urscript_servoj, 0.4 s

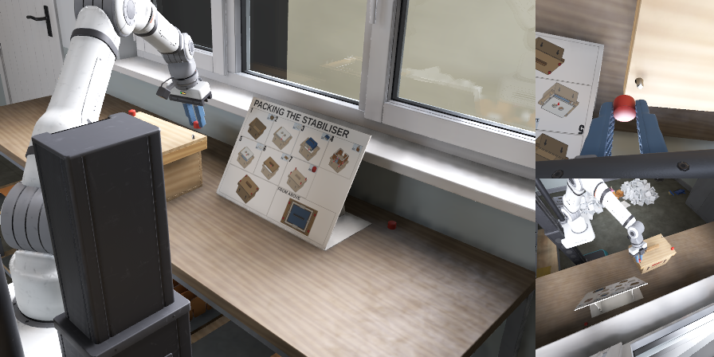R joints 58 39 81 -7 45 21, 404 -591 226, 7 -28 -96, 97 26 -1, 21. Torso joints 490. Base. Camera -753 321 758, 63 -65 -44, -72 -70 1
servoj([1.0145, 0.6770, 1.4051, -0.1279, 0.7806, 0.3737])
rq_move(207)
set_torso([0.490])
set_base([0.000, 0.000, 0.0000])

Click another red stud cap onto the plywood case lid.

servoj([0.9886, 0.6978, 1.3699, -0.1316, 0.7957, 0.4006])
rq_move(254)
set_base([0.000, 0.000, -0.0001])
